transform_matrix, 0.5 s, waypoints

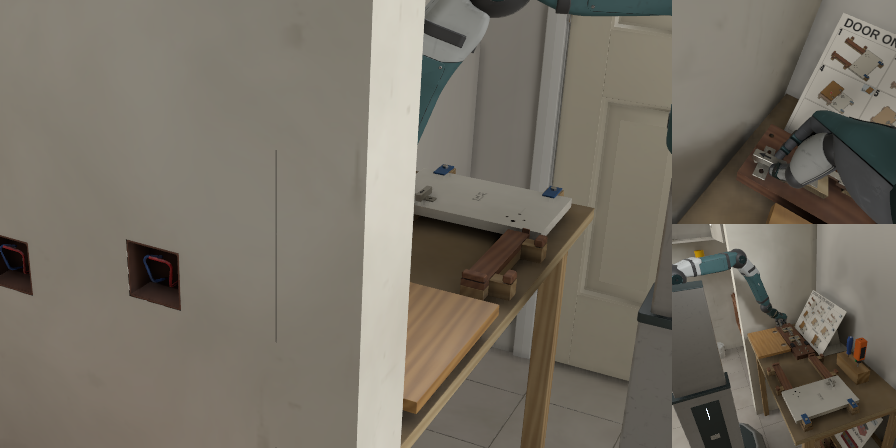R 335 -572 55, 34 -1 -94, -3 -100 0, 0, tips 15 35 124, 17 56 125, 7 44 68. Base. Camera 1434 101 825, -82 -40 -41, -45 89 2
matrix: 0.939 -0.026 0.343 0.335 -0.024 -1.000 -0.010 -0.572 0.343 0.001 -0.939 0.055; gripper: 0.000; thumb: 0.015 0.035 0.124; index: 0.017 0.056 0.125; middle: 0.007 0.044 0.068
base: 0.000 0.000 0.000

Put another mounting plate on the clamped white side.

matrix: 0.942 -0.017 0.335 0.320 -0.015 -1.000 -0.009 -0.534 0.335 0.003 -0.942 0.092; thumb: 0.018 0.050 0.119; index: 0.018 0.042 0.120; middle: 0.007 0.045 0.062
base: 0.000 0.000 -0.001
